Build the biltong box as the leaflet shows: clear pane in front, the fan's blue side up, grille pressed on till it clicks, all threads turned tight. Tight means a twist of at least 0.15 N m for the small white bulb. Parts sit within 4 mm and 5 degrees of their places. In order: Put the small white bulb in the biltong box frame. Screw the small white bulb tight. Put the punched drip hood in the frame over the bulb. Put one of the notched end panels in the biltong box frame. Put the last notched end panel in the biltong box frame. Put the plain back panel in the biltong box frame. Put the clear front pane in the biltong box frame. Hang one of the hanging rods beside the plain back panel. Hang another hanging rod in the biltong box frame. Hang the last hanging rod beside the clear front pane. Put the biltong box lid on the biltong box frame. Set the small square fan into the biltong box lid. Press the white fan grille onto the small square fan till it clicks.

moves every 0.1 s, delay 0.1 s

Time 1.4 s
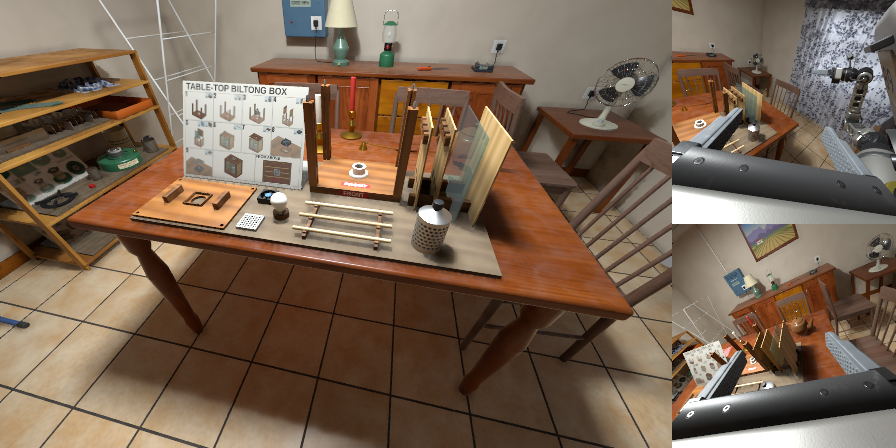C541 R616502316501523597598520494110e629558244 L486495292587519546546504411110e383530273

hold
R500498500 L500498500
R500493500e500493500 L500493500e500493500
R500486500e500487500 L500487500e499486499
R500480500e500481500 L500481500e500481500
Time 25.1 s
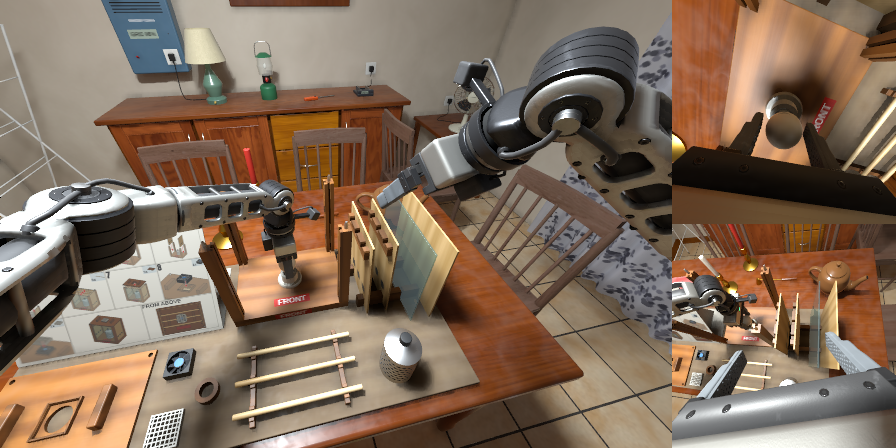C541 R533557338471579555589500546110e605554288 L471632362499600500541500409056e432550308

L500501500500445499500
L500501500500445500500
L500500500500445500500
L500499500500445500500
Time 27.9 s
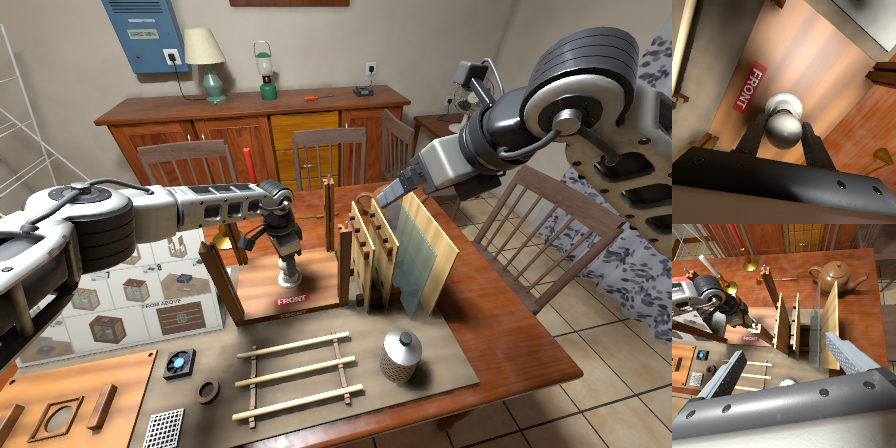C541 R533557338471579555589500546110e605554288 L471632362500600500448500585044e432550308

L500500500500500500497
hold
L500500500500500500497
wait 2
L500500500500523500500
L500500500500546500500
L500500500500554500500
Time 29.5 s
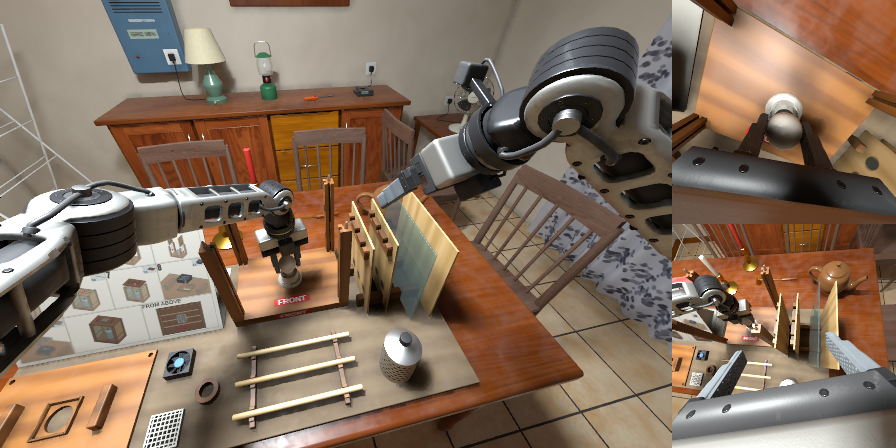C541 R533557338471579555589500546110e605554288 L471632362500600500594500535043e432551308

L500500499500555500500
L500500499500555500500e500496501
L500500500500555500500
L500500500500555500500
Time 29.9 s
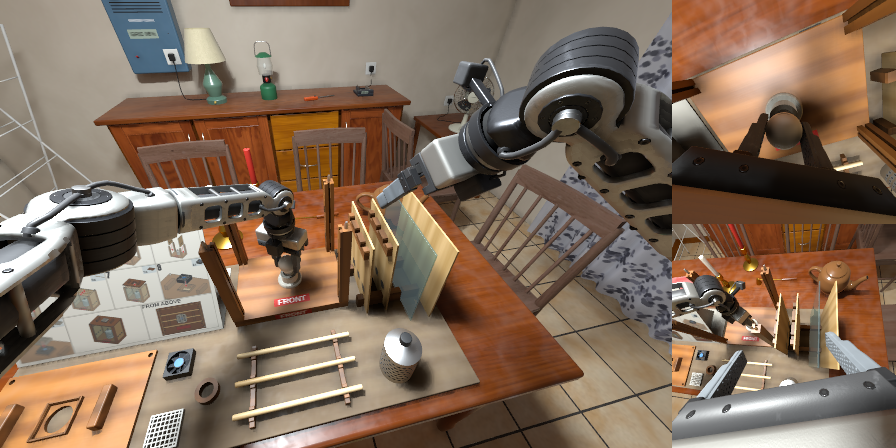C541 R533557338471579555589500546110e605554287 L471633362500600500589500455043e432551308

L500500500500555500500
L500500500500555500500
L500500500500556500500
L500500500500556500500
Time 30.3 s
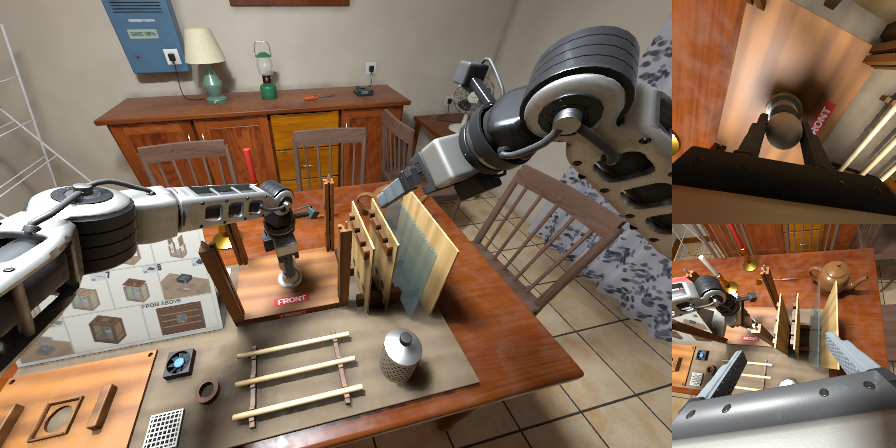C541 R533557338471579555589500546110e605554288 L472633362500600500528500404043e432551308

L500500500500555500500
L500500500500555500500
L500500500500555500500
L500500500500555500500
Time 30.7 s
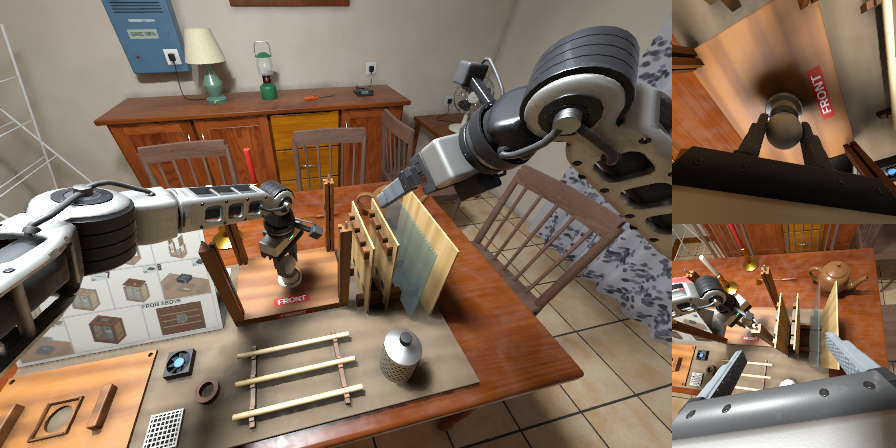C541 R533557338471579555589500546110e605554288 L471633362500600500440500420043e432551308

L500500500500555500500
L500500500500555500500
L500500500500555500500
L500500500500555500500
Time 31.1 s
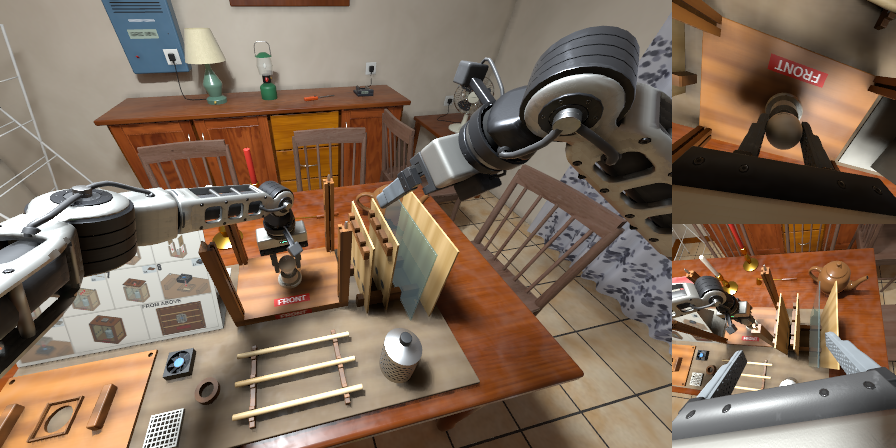C541 R533557338471579555589500547110e605554288 L471633362500600500401500490043e432551308

L500500500500551500513
L500500500500532500500
L500500500500512500500
hold
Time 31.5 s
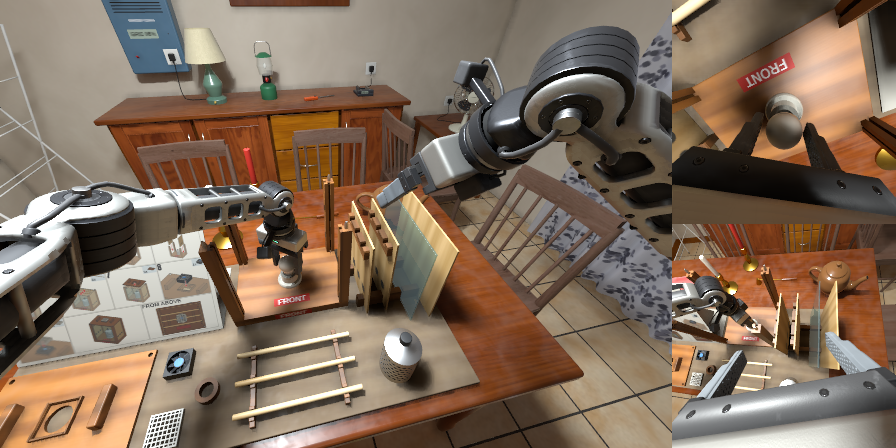C541 R533557338471579555589500546110e605554288 L471633362500600500411500546056e432551308

L500500500500496500500
L500500500500476500500
L500500500500456500500
L500500500500446500500
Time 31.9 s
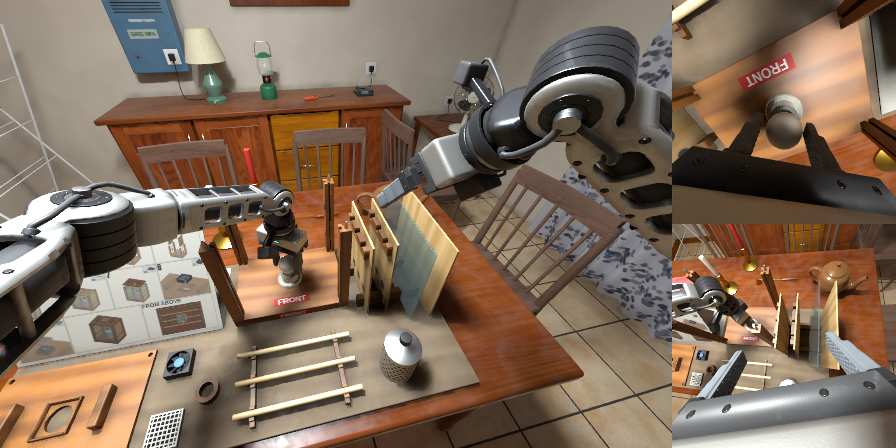C541 R533557338471579555589500546110e605554288 L471633362500600500406500534056e432552308

L500500500500444500500e501497501
L500500500500444500500
L500500500500444500500
L500500500500444500500
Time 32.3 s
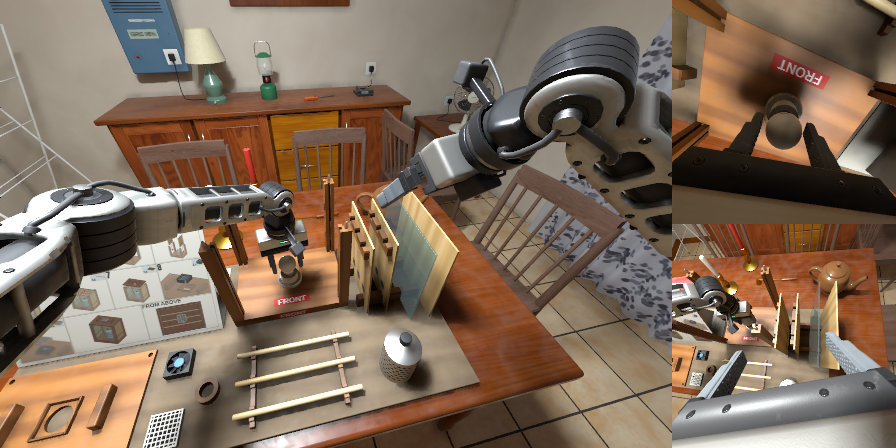C541 R533557338471579555589500546110e605554288 L471633362500600500416500446056e432551308

L500500500500445500500
L500500500500445500500
L500500500500444500500
L500500500500444500500
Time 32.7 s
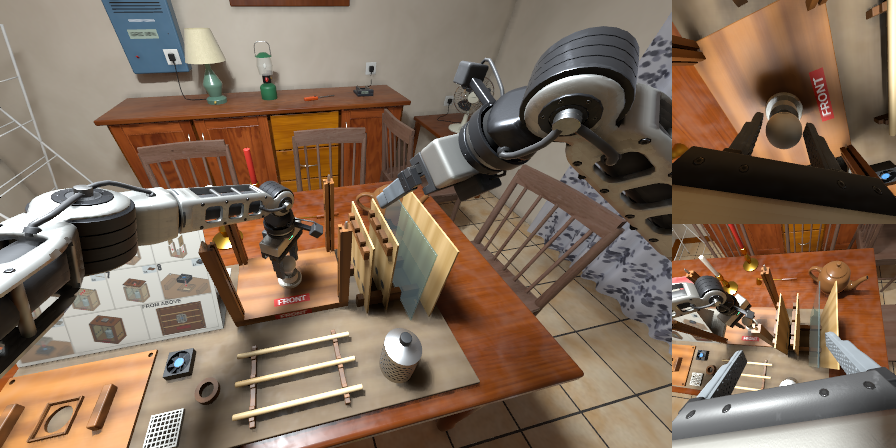C541 R533557338471579555589500546110e605554288 L471633362500600500473500404056e432551308

L500500500501444500500
L500500500501444500500
L500500500500444500500
L500500500500444499500
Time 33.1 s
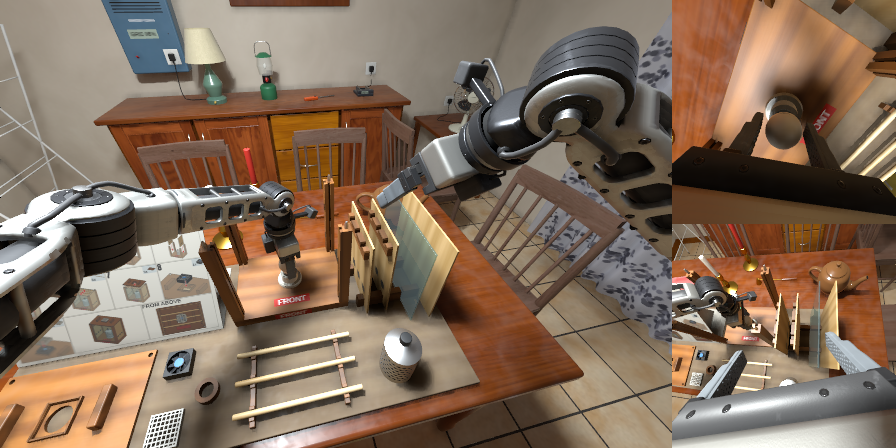C541 R533557338471579555589500546110e605554288 L471633362500600500562500422056e432551308

L500500500500445500500e500497500
L500500500500445500500
L500499500500444500500
L500500500500444500500
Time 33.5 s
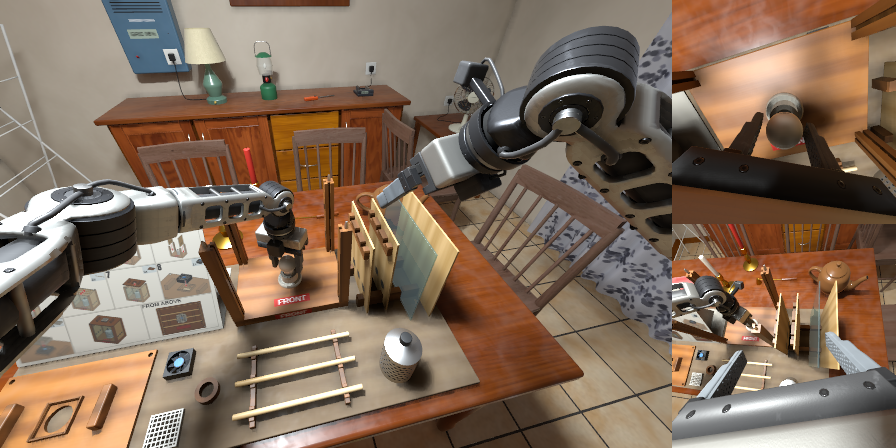C541 R533557338471579555589500546110e605554288 L471633362500600500600500493056e432551308

L500500500500444500500
L500500500500444500500
L500500500500444500500
L500501500500444500500
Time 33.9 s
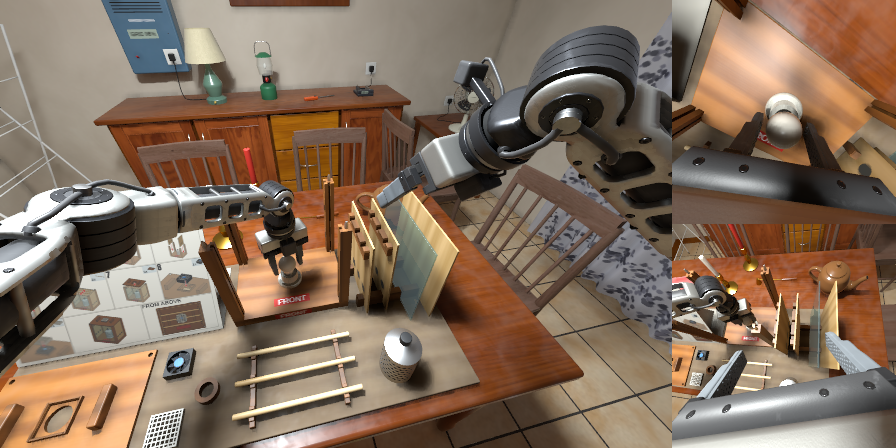C541 R533557338471579555589500546110e605554288 L471633362500600500579500562056e432551308

L500501500500448500500
L500500500500468500500
L500499500500488500500
hold
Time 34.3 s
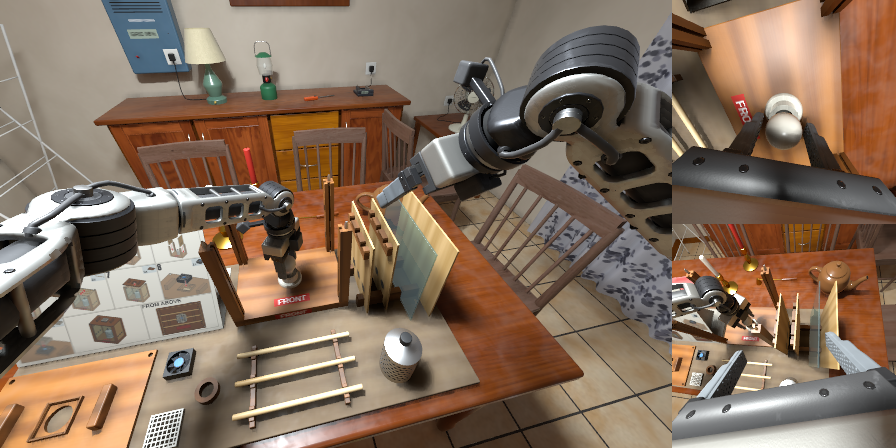C541 R533557338471579555589500546110e605554288 L471633362500600500521500598056e432551308

L500500500500501500497
L500500500500501500500
L500500500500500500497
L500500500500500500497
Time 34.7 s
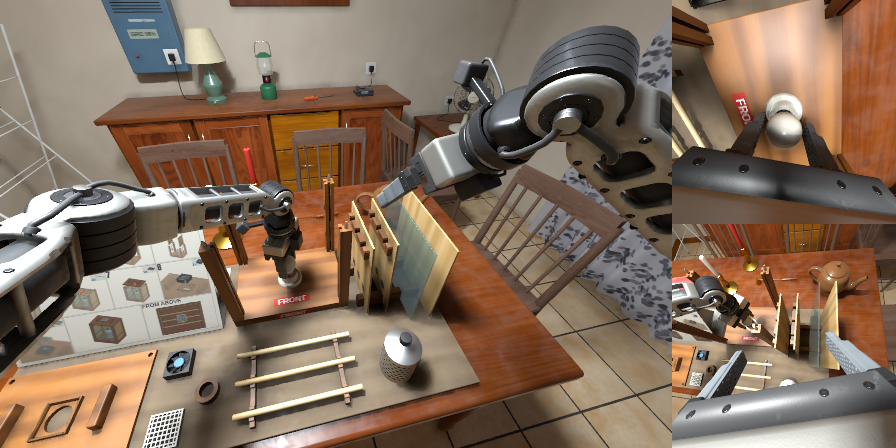C541 R533557338471579555589500546110e605554288 L471633362500600500520500598052e432551308

L500500500500500500497
L500500500500500500497
L500500500500500500497
L500500500500500500497
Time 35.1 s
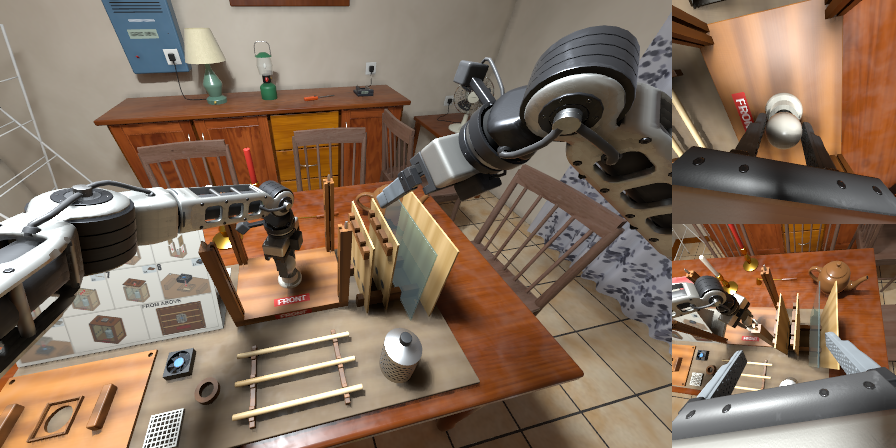C541 R533557338471579555589500546110e605554288 L471633362500600500520500598046e432551308

L500500500500500500497
L500500500500500500497
hold
L500500500500500500497
L500500500500504500500
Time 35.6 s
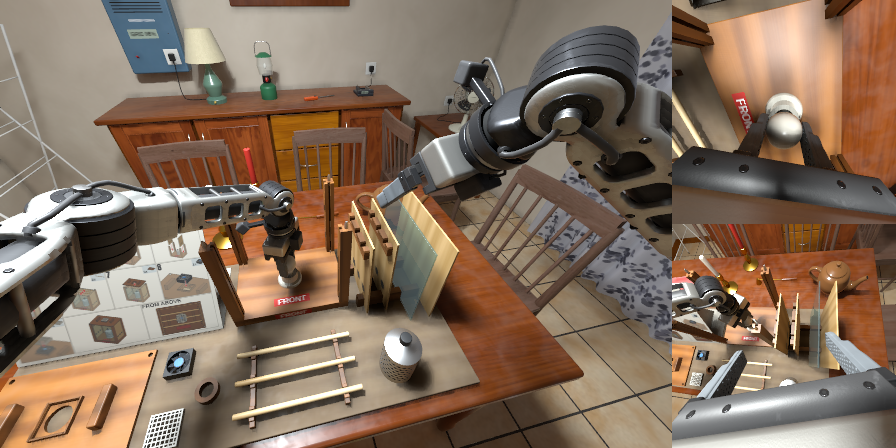C541 R533557338471579555589500546110e605554288 L471633362500600500520500598043e432551308

L500500500500523500500
L500500500500544500500
L500500500500554500500
L500501500500556500500
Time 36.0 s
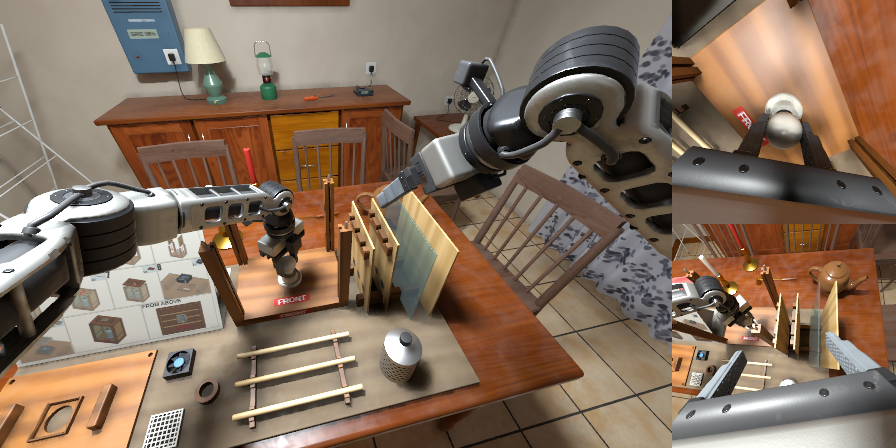C541 R533557338471579555589500546110e605554288 L471633362500600500559500580043e432551308

L500501500500556500500e502497501
L500500500500556500500
L500501500500556500500
L500501500500556500500
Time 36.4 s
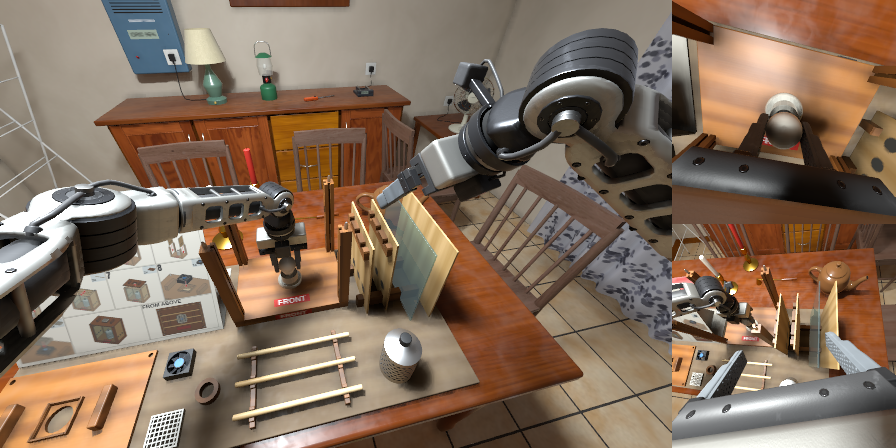C541 R533558338471579555589500547110e605554287 L471633362500600500600500510043e432551308

L500501500500556501500
L500501500500556501500
L500500500500556500500
L500500500500556500500
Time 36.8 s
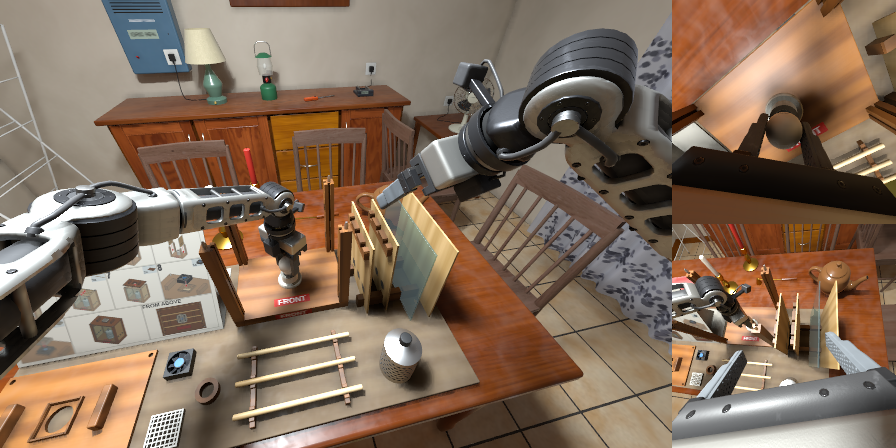C541 R533558338471579555589500547110e605554287 L471633362500600500574500433043e433551308

L500500500500556500500
L500500500500556500500
L500500500500556500500
L500500500500556500500
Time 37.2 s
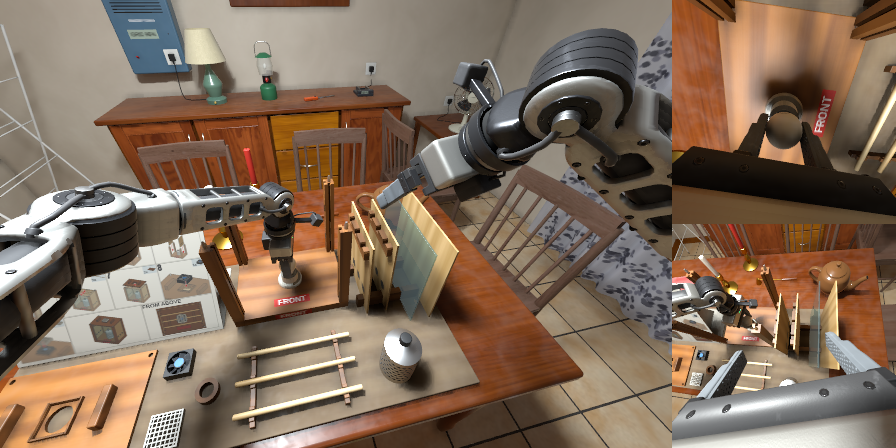C541 R533558338471579555589500546110e605554287 L471634362500600500500500400043e432552308

L500500500500556500500
L500500500500555500500
L500500500500555500500
L500500500500556500500
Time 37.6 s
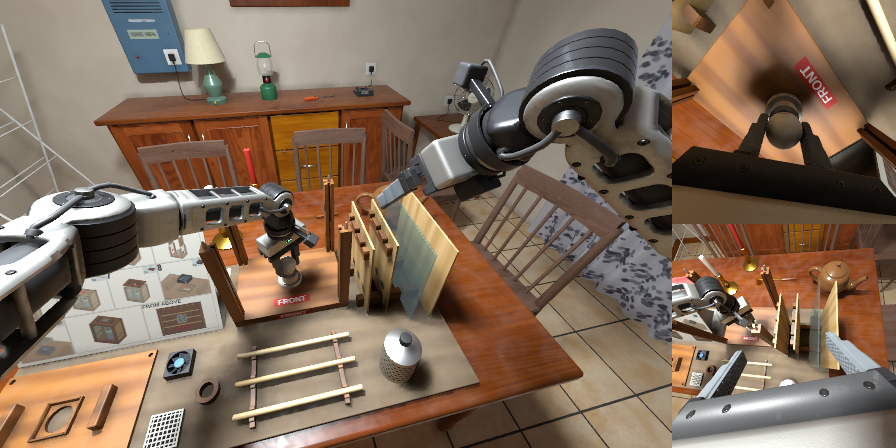C541 R533558338471579555589500546110e605554287 L471634362500600500426500433043e432552308

L500500500500556500500
L500500500500556500500
L500500500500556500500
L500500500500553500500
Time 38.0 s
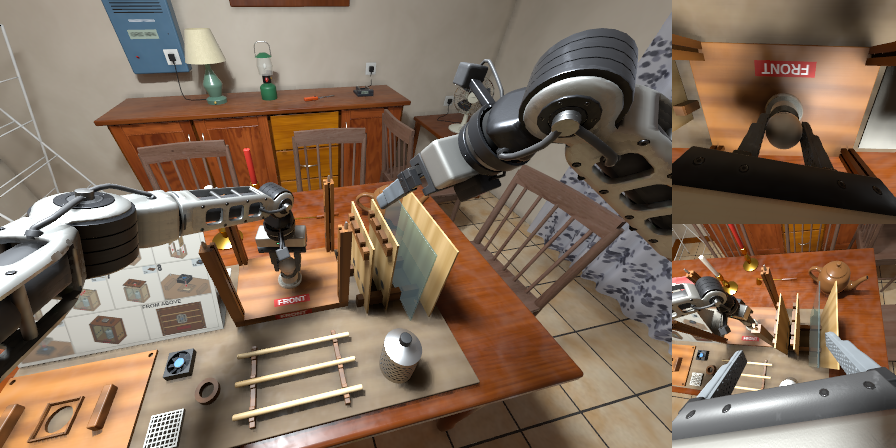C541 R533558338471579555589500546110e605554287 L471634362500600500400500509044e432552308

L500501500500535501507
hold
L500501499500504500500
L500501499500501500507
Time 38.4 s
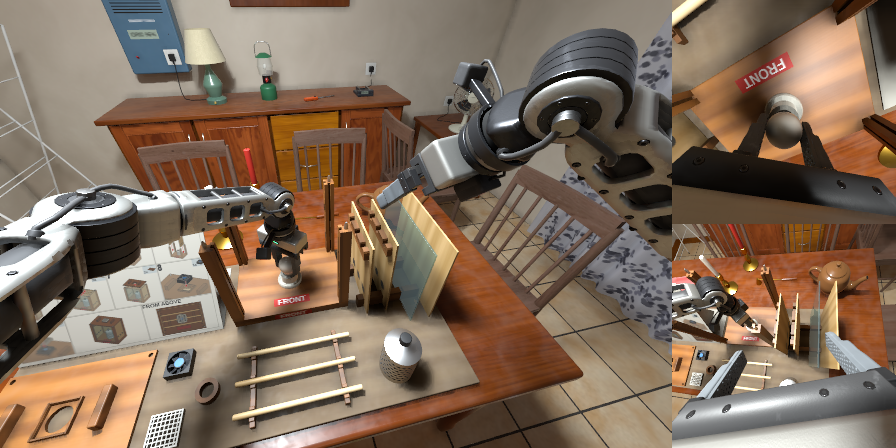C541 R533558338471579555589500546110e605554288 L471634362500600500412500547044e433552308

hold
hold
L500501500500501500513
L500501499500497499500
L500501499500478499500
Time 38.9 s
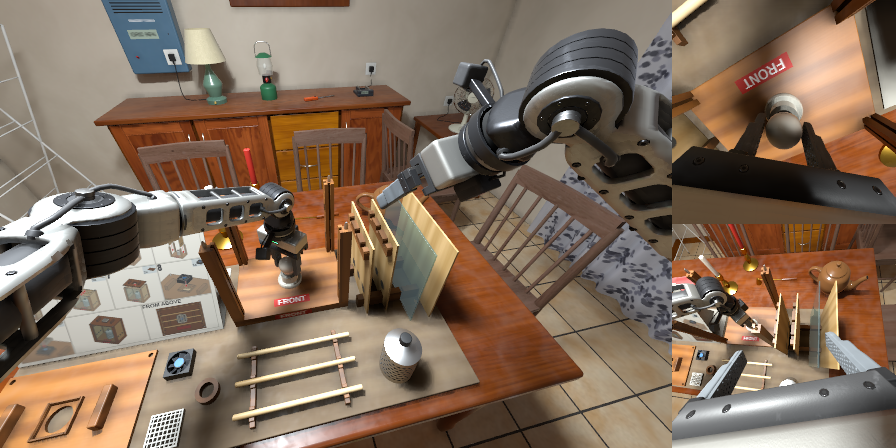C541 R533558338471579555589500546110e605554287 L471634362500600500411500546057e432552308

L500500500500457500500
L500500501500446500500
L500500501500444500500e501497501
L500500500500444500500
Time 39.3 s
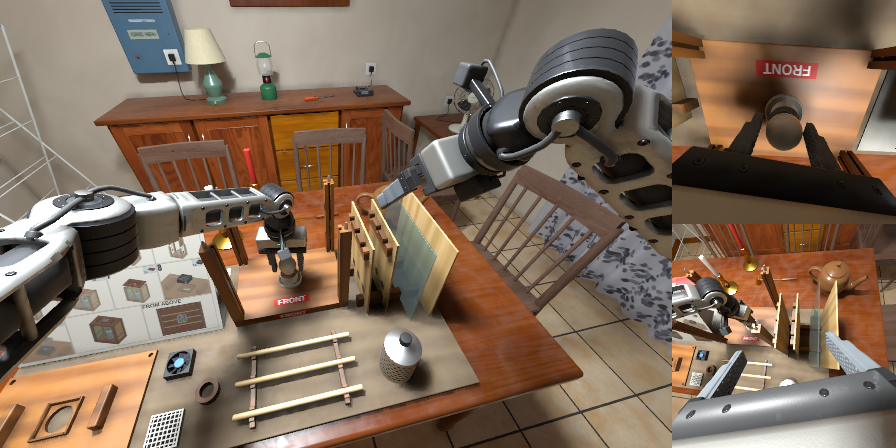C541 R533558338471579555589500546110e605554287 L471634362500600500401500485057e432552307

L500499500500444500500
L500499500500444499500
L500500501500444499500
L500501500500444500500
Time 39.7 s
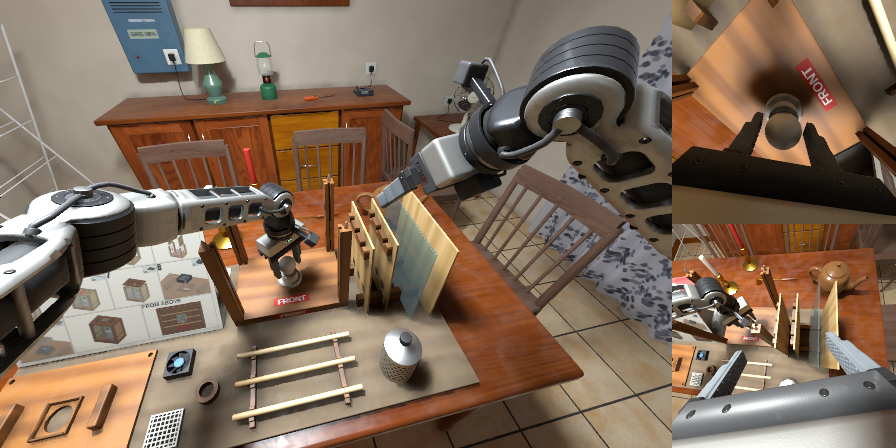C541 R533557338471579555589500546110e605554288 L471634362501600500454500411057e432552308

L500500500500444500500
L500500500500445500500
L500500500500445500500
L500500500500444500500
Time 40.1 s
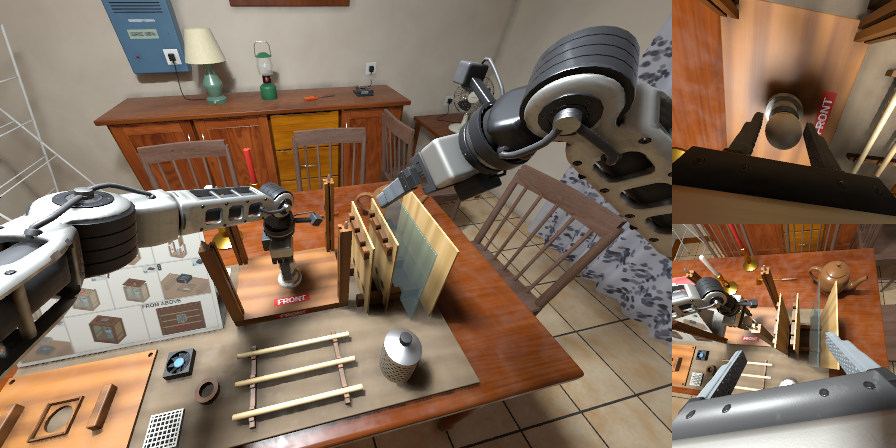C541 R533557338471579555589500546110e605554288 L471634362500600500534500406057e432552308

L500500500500448500500
L500500500500467500500e501497501
hold
hold
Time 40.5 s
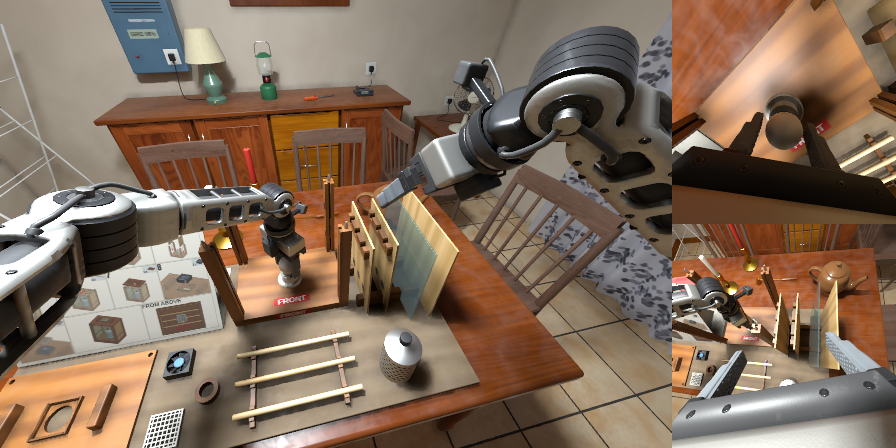C541 R533557338471579555589500546110e605554288 L471634362500600500575500434057e432551308

L500500500500500500497
L500500500
L500500500500500500497
hold
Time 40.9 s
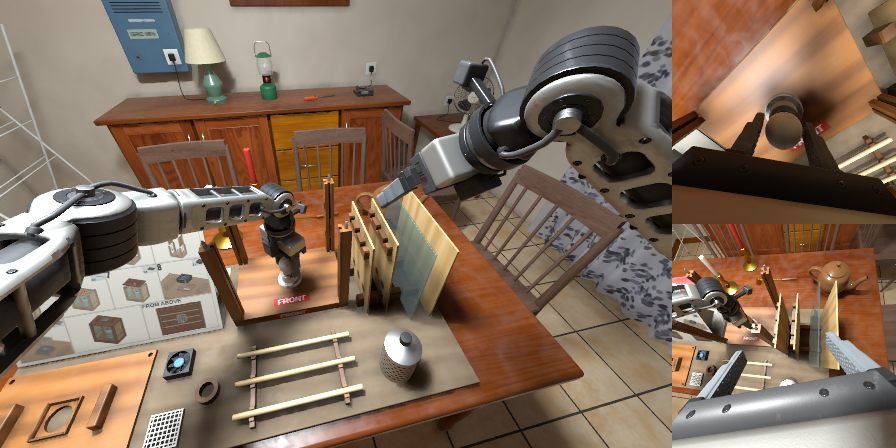C541 R533557338471579555589500546110e605554288 L471634362500600500575500434050e433551308

L500500500500500500497
hold
L500500500500500500497
hold
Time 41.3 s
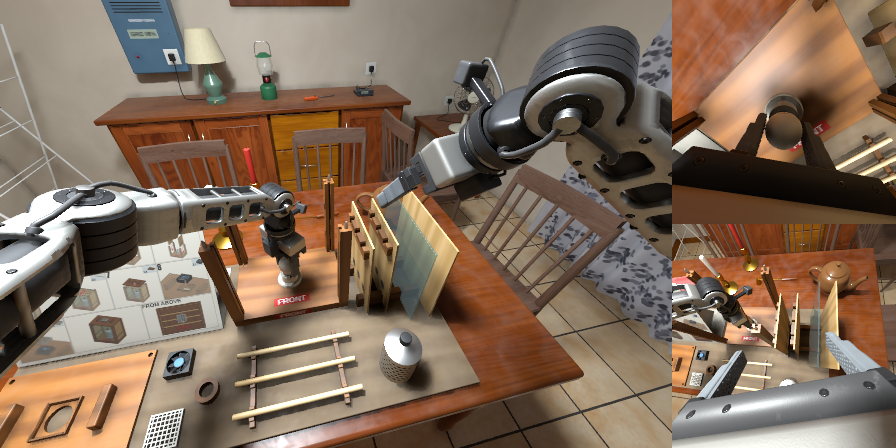C541 R533557338471579555589500546110e605554288 L471634362500600500575500434045e433551308

L500500500500500499497
hold
L500500500500504500497
L500500500500524500500
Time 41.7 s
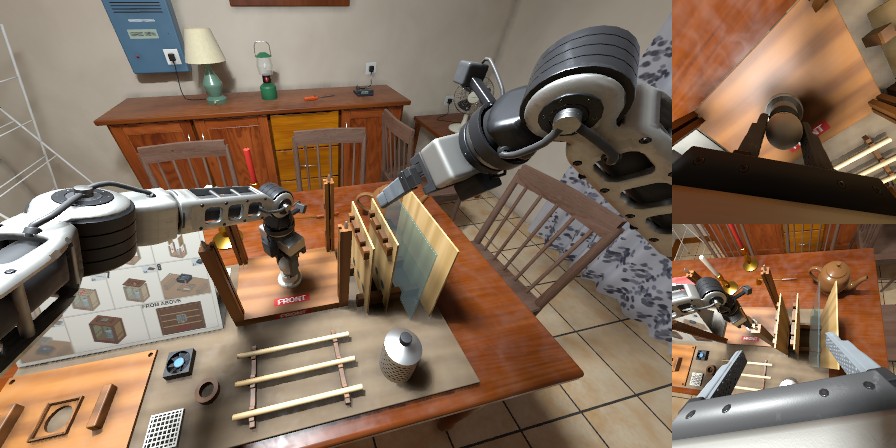C541 R533557338471579555589500546110e605554288 L471634362501600500575500434043e432551308

L500500500500545500500
L500500500500555500500
L501500500500557500500
L501500500500558500500
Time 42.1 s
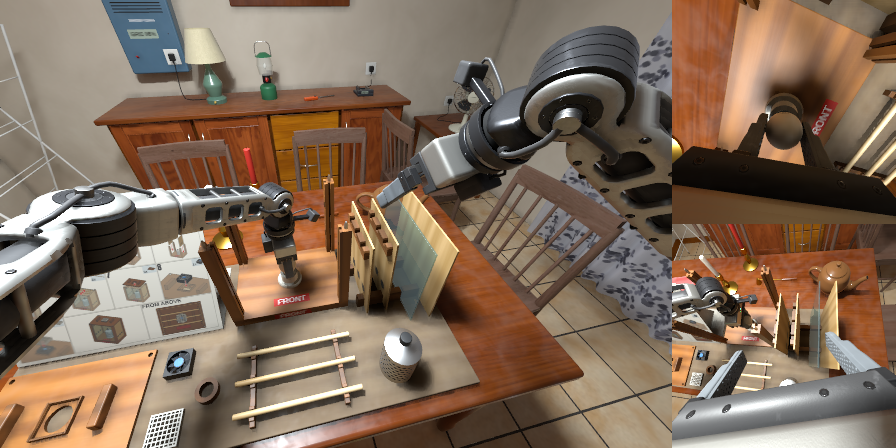C541 R533557338471579555589500546110e605554288 L471634362500600500522500403044e432551308

L501500499500559500507
L500501499500558500500
L500501499500558500500
L499501500500558500500
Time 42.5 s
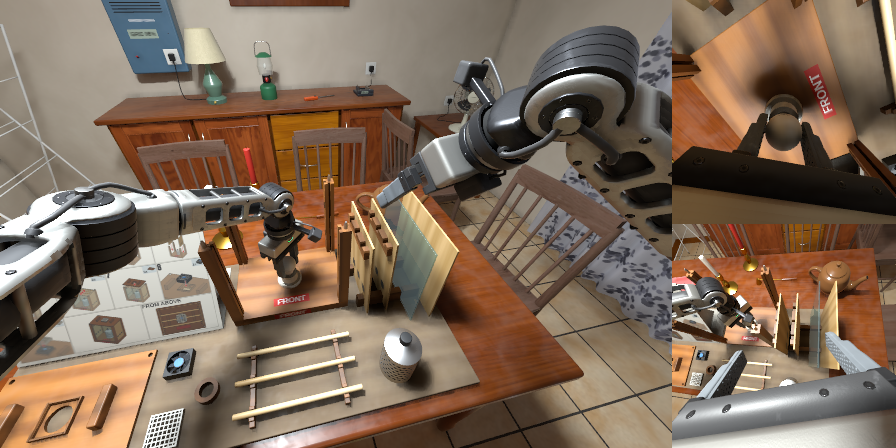C541 R533557338471579555589500546110e605554288 L472634362500600500434500425044e432552308

L499500500500558500500
L500500501500558500500
L500500501500558500500
L500500501500557500500
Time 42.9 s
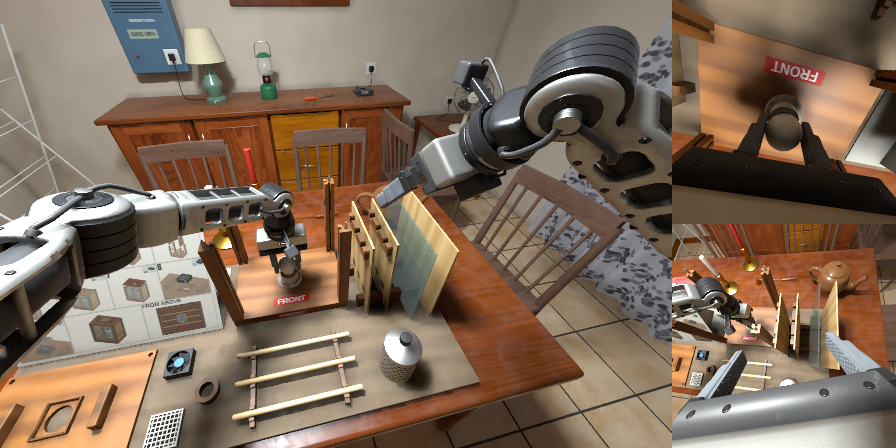C541 R533557338471579555589500546110e605554288 L471634362500600500400500499045e432552308

L501500500501553500500
L501500500501534500500
L501500499500514500500
L501500500
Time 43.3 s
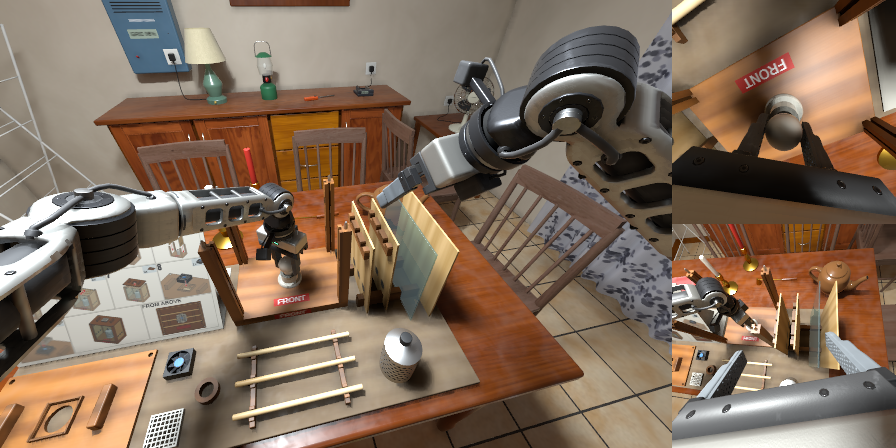C541 R533557338471579555589500546110e605554288 L471634362500600500412500547044e432552308

L501500500500501500507
L501500500500500500513
hold
L502500501500497500500
L502500501500480500500
L502500500500460500500
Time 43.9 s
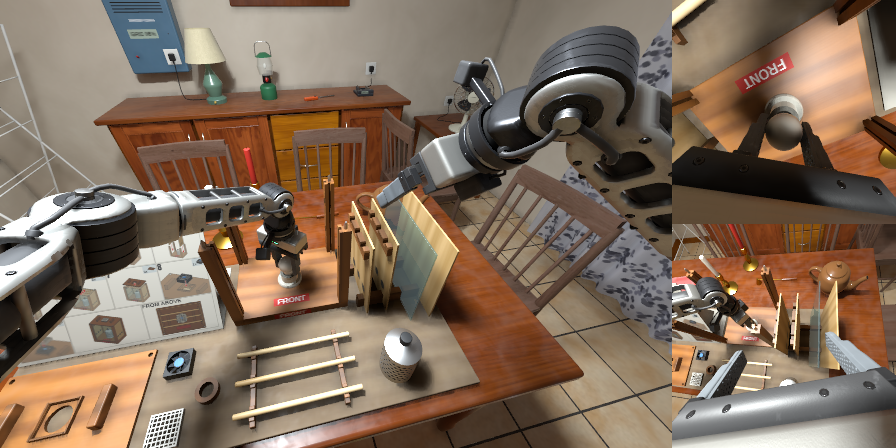C541 R533557338471579555589500546110e605554288 L472634362500600500410500543055e432552308

L500501500500451500500e501497501
L499500500500449500500
L500499500500449500500
L500500500500450500500
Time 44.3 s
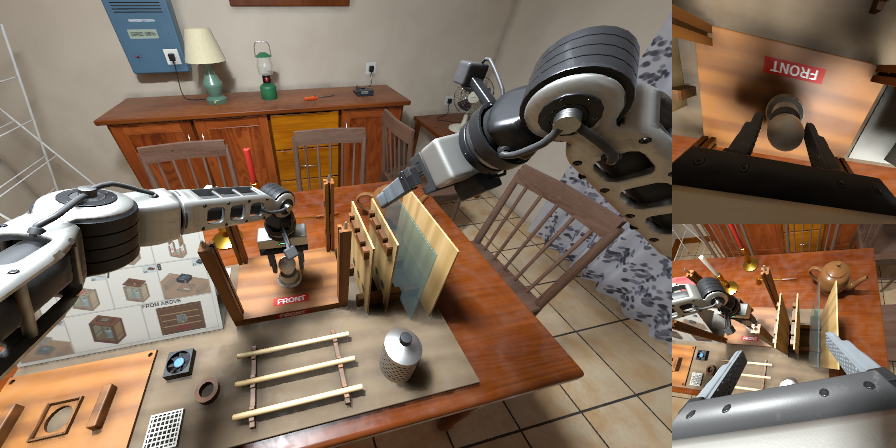C541 R533557338471579555589500546110e605554288 L472634362500600500407500464057e433551308

L500500500500450500500
L500500500500450500500
L500500500500450500500
L500500500500450500500
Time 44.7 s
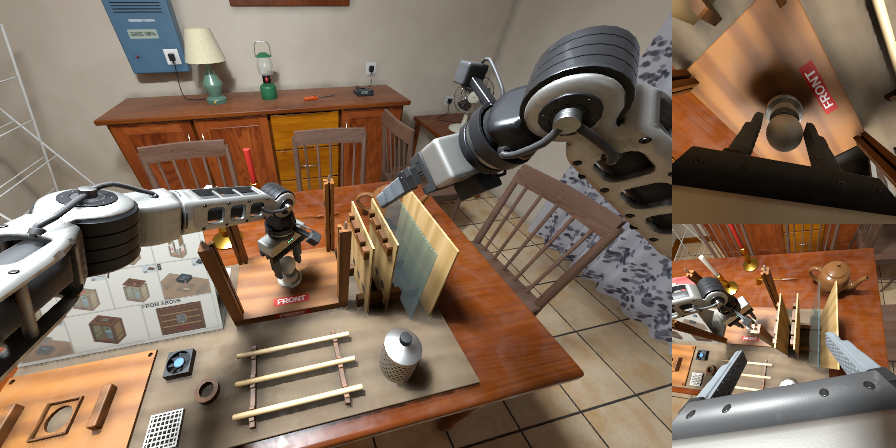C541 R533557338471579555589500546110e605554288 L472634362500600500448500415057e433551308

L500500500500449500500
L500500500500449500500
L499500500500450500500
L499500500500453500500
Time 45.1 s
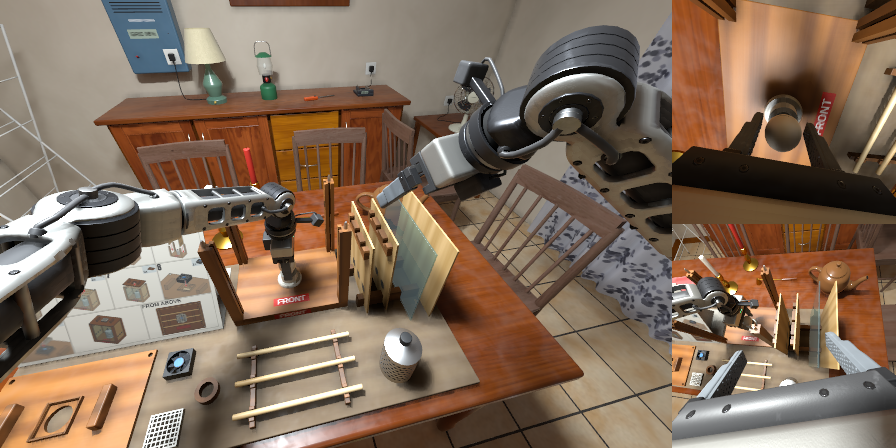C541 R533557338471579555589500546110e605554288 L472634362500600500521500402057e433552308

L500500500500470500500
hold
hold
L500500500500500500497
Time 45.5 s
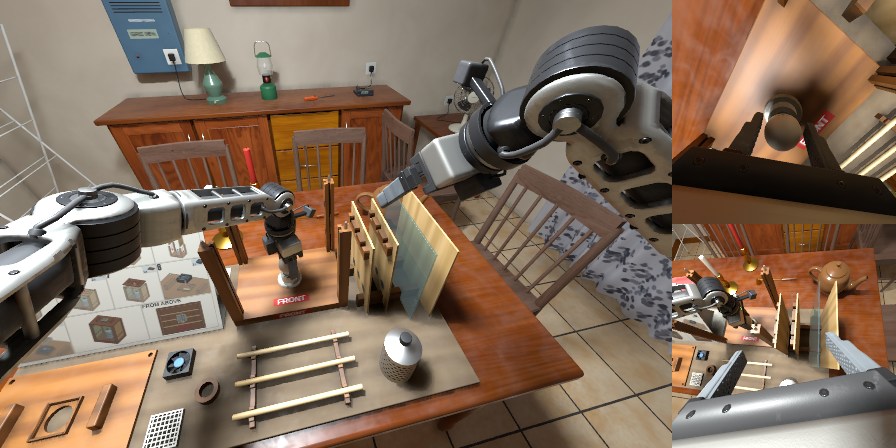C541 R533557338471579555589500546110e605554288 L472634362500600500554500416057e433552308

hold
L500500500500501500497
hold
L500500500500500500497
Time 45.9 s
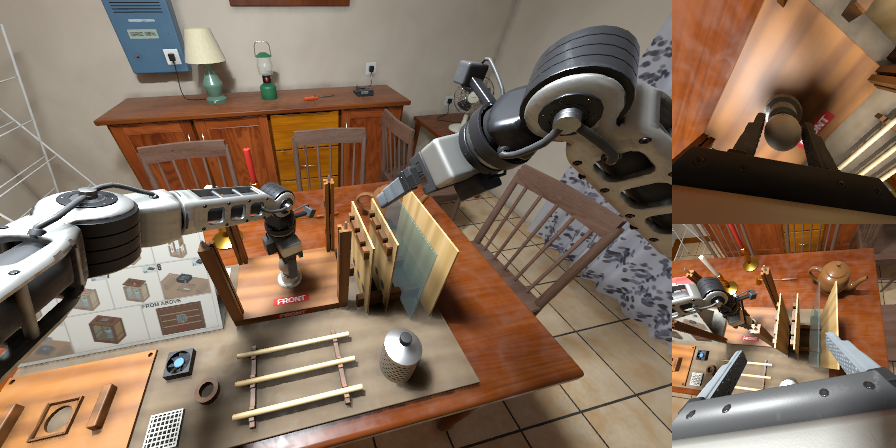C541 R533557338471579555589500546110e605554288 L472634362500600500553500415051e433552308

hold
L500500500500500500497
hold
L500500500500500500497
